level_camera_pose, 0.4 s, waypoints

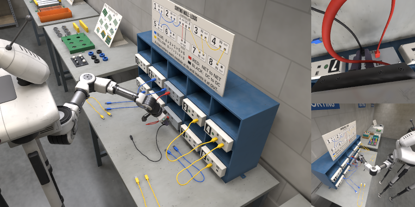R 64 1090 1192, 43 87 24, -49 1 87, 12. Base. Camera 1173, 0 62 78, 100 0 0
R516772548543587524451501587012 B500500500

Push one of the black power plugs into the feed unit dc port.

R519772550543587524451501587000
